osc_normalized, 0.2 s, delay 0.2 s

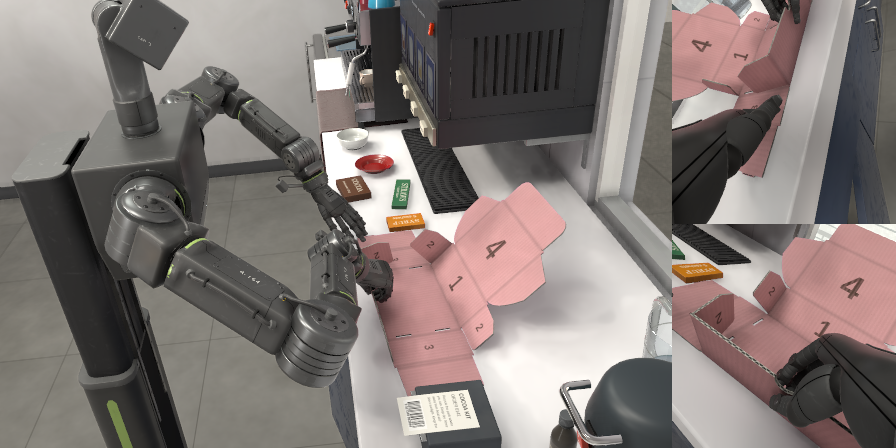R 426 9 928, -8 34 -94, 97 23 0, 0, tips 12 33 103, 18 44 103, 3 43 103, -10 42 101, -23 44 92. L 362 258 922, -7 8 -99, -73 68 11, 23, tips 47 -87 63, 22 -116 87, 3 -129 86, -14 -121 82, -34 -103 72. Base. Camera 315 -1042 1725, 4 86 -51, 99 -10 -8

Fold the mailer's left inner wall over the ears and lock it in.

[0.000, 0.000, 0.000, 0.000, 0.000, 0.000, 1.00, 0.000, 0.000, 0.000, 0.000, 0.000, 0.000, 0.000, 0.000, 0.000, 0.000, 0.000, 0.000, 0.000, 0.000, 0.000, -0.070, -0.012, -0.056, -0.029, -0.028, 0.085, 0.41, 0.000, 0.000, 0.000, 0.001, -0.009, -0.015, 0.000, 0.000, 0.000, 0.000, 0.000, 0.000, 0.000, 0.000, 0.000, 0.000, 0.000, 0.000]
